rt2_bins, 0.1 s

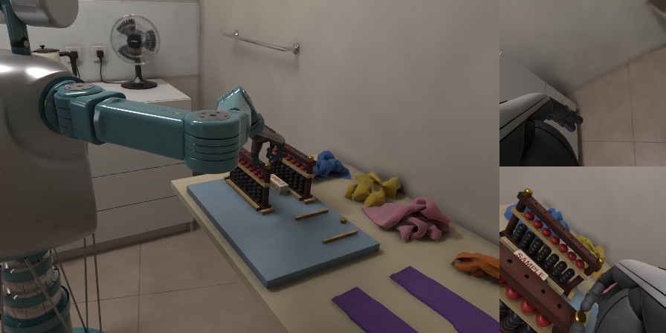R 480 -424 957, 5 -1 -100, 91 -40 5, 8, tips 18 30 107, 18 62 108, 6 45 63. L 317 345 825, -14 -1 -99, -99 0 14, 96, tips 15 12 123, 21 -106 124, 4 -106 125. Base. Camera -330 -959 1385, 74 54 -40, 61 -79 4

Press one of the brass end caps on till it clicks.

0 127 129 132 128 132 128 215 129 129 128 128 128 128 128 127 130 128 128 128 128 128 128 0 128 128 128 128 128 128 128 128 128 128 128 128
